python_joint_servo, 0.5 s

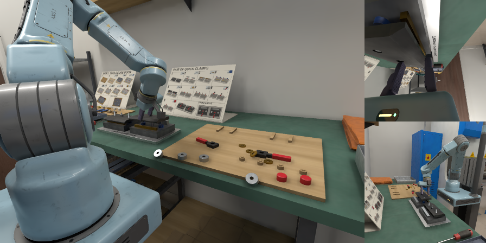R joints -62 46 -64 133 -65 -81 47, 433 196 91, 10 53 -85, -99 -1 -12, 43. Torso joints 538. Base. Camera -61 -343 267, 79 55 -28, 56 -83 -6
arm.servo_j([-1.091, 0.797, -1.109, 2.315, -1.132, -1.415, 0.816])
arm.gripper.move(0.043)
torso.move(0.538)
base.move(0.000, 0.000, 0.000)

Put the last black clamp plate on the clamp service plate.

arm.servo_j([-1.088, 0.799, -1.110, 2.311, -1.118, -1.410, 0.803])
arm.gripper.move(0.072)
